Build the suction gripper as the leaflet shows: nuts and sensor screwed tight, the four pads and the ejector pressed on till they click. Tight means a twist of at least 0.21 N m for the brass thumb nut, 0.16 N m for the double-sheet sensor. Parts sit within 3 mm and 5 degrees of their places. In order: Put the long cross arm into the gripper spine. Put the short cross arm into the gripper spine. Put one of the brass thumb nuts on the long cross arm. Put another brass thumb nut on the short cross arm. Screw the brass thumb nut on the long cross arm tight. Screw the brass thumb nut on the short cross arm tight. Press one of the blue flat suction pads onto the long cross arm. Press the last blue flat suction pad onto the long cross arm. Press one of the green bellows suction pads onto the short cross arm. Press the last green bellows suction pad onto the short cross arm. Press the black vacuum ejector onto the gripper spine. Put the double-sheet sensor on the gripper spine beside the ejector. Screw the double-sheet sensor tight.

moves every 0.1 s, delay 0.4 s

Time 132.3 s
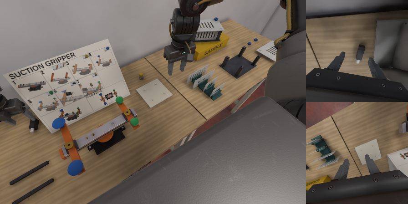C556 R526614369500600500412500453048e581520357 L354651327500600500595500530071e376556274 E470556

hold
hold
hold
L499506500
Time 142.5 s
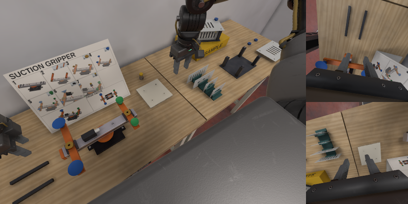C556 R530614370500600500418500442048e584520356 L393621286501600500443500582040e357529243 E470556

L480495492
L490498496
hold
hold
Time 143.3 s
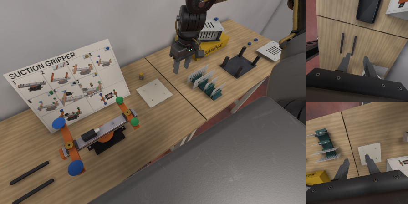C556 R530614370500600500418500442048e584520356 L366614274501600500443500582040e351525218 E470556

L499500499 B500500533
R498499499 B500500530
B500500517
L501500501
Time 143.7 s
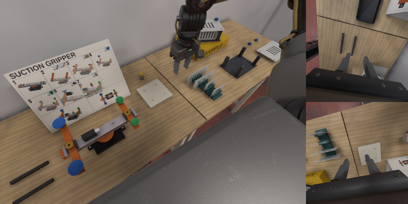C556 R530614370500600500418500442048e584520356 L366614274500600500443500582040e351525218 E470556

hold
L503498502
R501500500
hold
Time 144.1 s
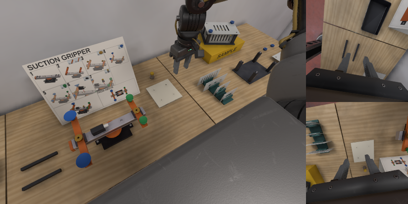C556 R530614370500600500418500442048e584520356 L366614274500600500443500582040e351525218 E470556

hold
hold
hold
hold
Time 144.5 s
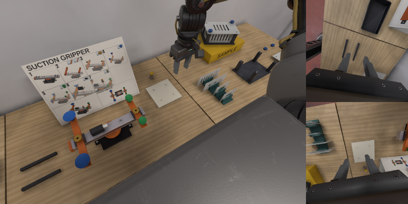C556 R530614370500600500418500442048e583520355 L366613274500600500443500582040e350525218 E470556

R496505505500496500500
R490510511500491500497
R482519520500483500500e479519512
R474528530500475500500e471527516
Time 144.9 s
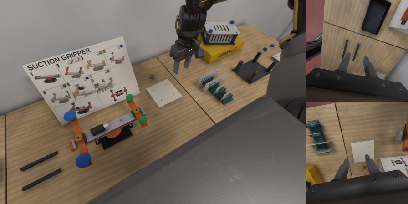C556 R530614370500600500418500442048e584520356 L366614274500600500443500582040e351525219 E470556

R470536537500469500500e461528516
R467539541501467501496e456530514
R465540541501466501500e451532511
R465539540501466501500e446534507
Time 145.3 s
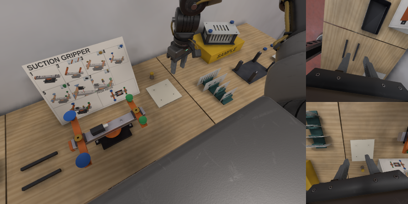C556 R526618375500600499427500431048e578523359 L366614274500600500443500582040e351525219 E470556

R467536538501468500500e445535503
R471532534502471500497e449535499
R480522524502480501500e464525497
R490513513501489500500e478516495
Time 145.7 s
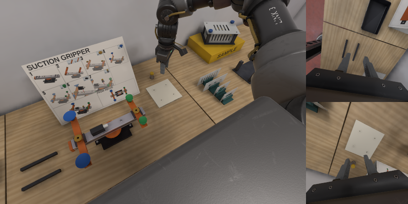C556 R512634391500600499467499406041e559536364 L366613274500600500443500582040e351525218 E470556

R496505507501494500500
R498503503
R499500503501499501500
R499501501e502504500
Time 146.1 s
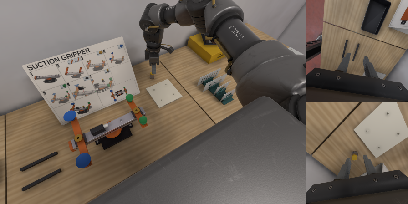C556 R500648405500600499507499400038e538550364 L367614274500600500443500582040e351525218 E470556

Re501505501
hold
hold
hold
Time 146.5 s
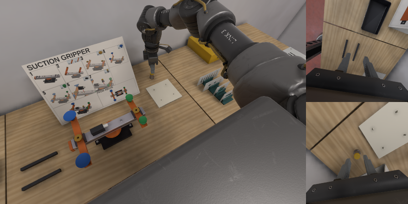C556 R498649407500600500513500401038e534552364 L366613274500600500443500582040e351525219 E470556

R500506499
R500513499500500499500
R500520500
R499524500
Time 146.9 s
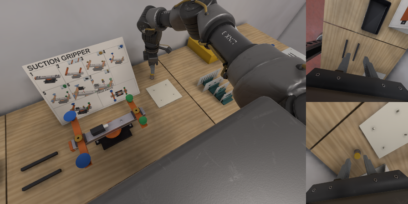C556 R498650407500600500513500401038e534554364 L366614274500600500443500582040e351525219 E470556

R499522499
R500516500
R500508500
hold
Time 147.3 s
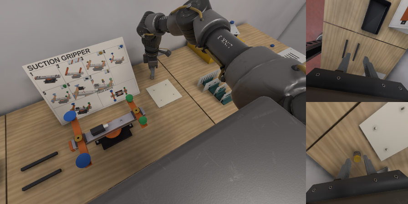C556 R498657407501600500513500401038e532558363 L366614274500600500443500582040e351525219 E470556

hold
R500500500500500500462
hold
hold
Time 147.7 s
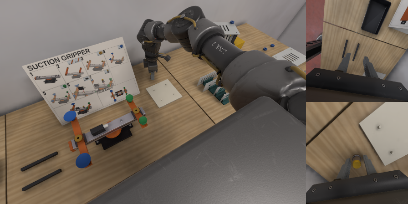C556 R498662407501600500513500401038e530564362 L366614274500600500443500582040e351525219 E470556

hold
hold
hold
R501493500
R500484500
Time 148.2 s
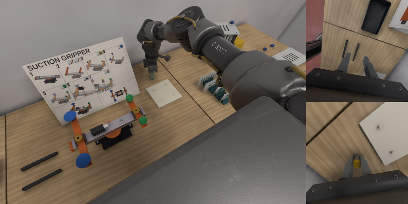C556 R498662407501600500513500401022e530564362 L366614274500600500443500582040e351525219 E470556

R500470499500499500500
R499458497500498500500
R498449494500497500500
R496448488499494500500
R492457478499489500500
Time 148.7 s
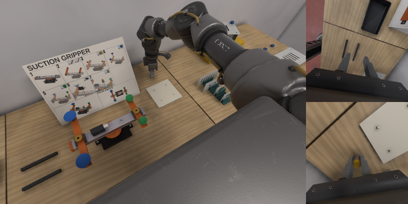C556 R498659407501600500513500401021e531561362 L366614274500600500443500582040e351525218 E470556

R488469468499484500500
R483481457499478500500
R479488449500473500500
R478491444500471500500
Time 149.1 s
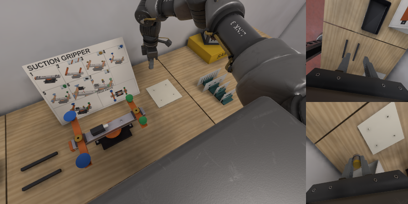C556 R497639405500600501519500402021e538546364 L366614274500600500443500582040e351525218 E470556

R477491443499470500500
R477492443499470500500
R477493442499470500500
R477494442499470500500
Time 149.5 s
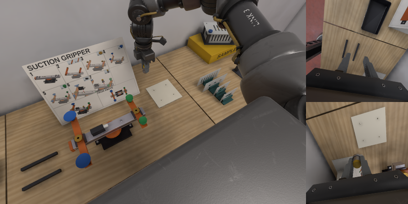C556 R489629384500600501553501415021e542536364 L366614274500600500443500582040e351525218 E470556

R477496442499469499500e468489490
R477500443500470499500
R477505444500471500500
R480511449499474500500
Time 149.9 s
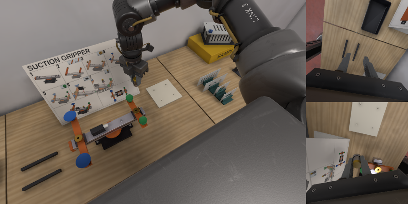C556 R480626360500600501585501447021e536531362 L366614274500600500443500582040e351525219 E470556

R484515458499478500500
R489512472500485500500
R494507485500492500500
R498503492499496500500
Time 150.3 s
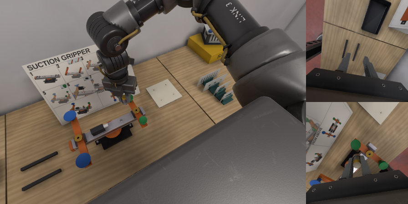C556 R470626335500600501599500489021e521528357 L366614274500600500443500582040e351525219 E470556

R499502496500498501500
hold
R500500500500500500500
hold
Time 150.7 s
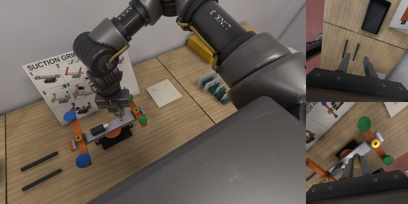C556 R466631325500600501600499509021e510531353 L366614274500600500443500582040e351525219 E470556

hold
hold
hold
hold
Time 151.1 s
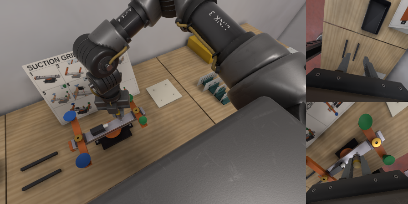C556 R465631324500600501600500510021e510532353 L366614274500600500443500582040e351525218 E470556

R500504500
R500509500
R501512500
R501513500
R501511500
R500508500
R500505499
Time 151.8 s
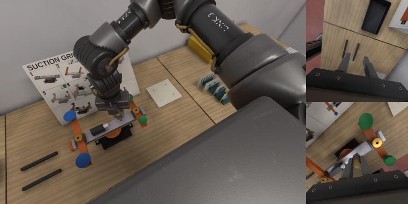C556 R465633324500600501600500510021e509534353 L366614274500600500443500582040e351525219 E470556

R500505499
hold
hold
R500501500500508500500
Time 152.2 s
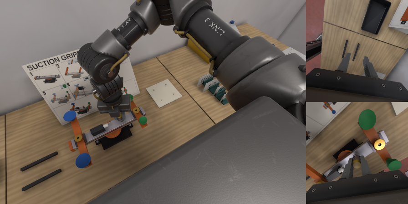C556 R466638324500600501600500510021e509537353 L366614274500600500443500582040e351525218 E470556

R500501500500518500500
R500501500500530500500
R500501500500539500500
R501501500500547500500e501506501
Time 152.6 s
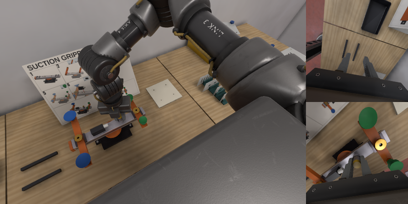C556 R465639324500600501600500510021e508538353 L366614274500600500443500582040e351525219 E470556

R501501500500553500500
R501501500500554500500
R500501500500554500500
R500501500500555500500
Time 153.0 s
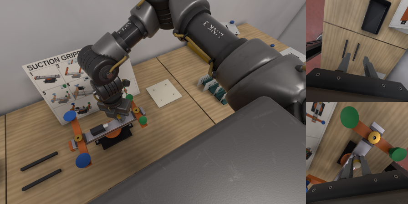C556 R465639324500600501595500469021e509540354 L366614274500600500443500582040e351525219 E470556

R500501500500554501500e502505501
R500501500500554501500e499494499
R500501500500554500500
R500501500500554500500
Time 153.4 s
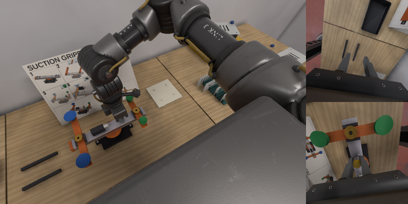C556 R466639324501600500544500410021e510544355 L366614274500600500443500582040e351525219 E470556

R500501500500554500500e502507501
R500501500500554500500e499497499
R500501500500555500500
R500501500500554500500e502503502
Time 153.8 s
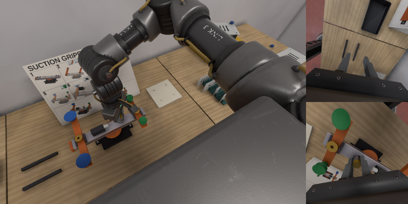C556 R466640324501600500465500406021e510545355 L366614274500600500443500582040e351526219 E470556

R500501500500554501500e501500500
R500501500500554500500e499497499
R500501500500554500500
R500501500500554500500e502506502
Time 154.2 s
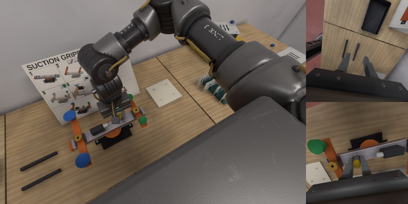C556 R465639324501600500408500461021e510545355 L366613274500600500443500582040e351525219 E470556

R500501500500555501500e500498500
R500501500500554501500e499496499
R500501500500554500500
R500501500500554500500e502506502
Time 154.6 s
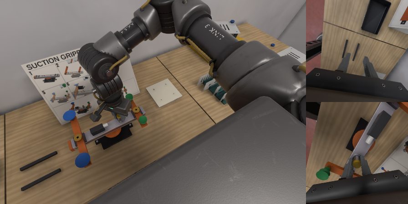C556 R465638324500600500405500531021e511544355 L366613274500600500443500582040e351525218 E470556

R500501500500553501500e499498499
R500501500500547500500e498495499
R500501500500540500500
R500501500500530500500
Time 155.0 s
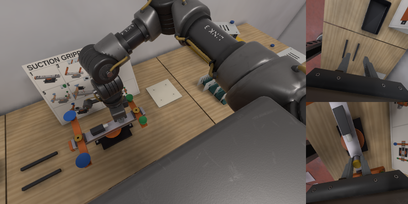C556 R466639324500600500466500594021e511545356 L366614274500600500443500582040e351525219 E470556

R500501500500519500510
R500501500500501500500
R500501500500485500500e500497500
R500501500500471500500
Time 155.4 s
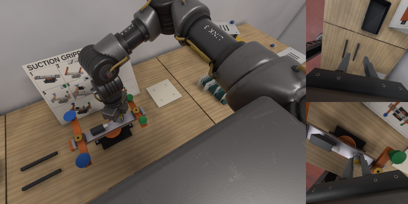C556 R466639324500600500536500593021e511545355 L366614274500600500443500582040e351525219 E470556

R500499500500461500500
R500499500500453500500e497490498
R501500500500449500500
R501500500500447500500
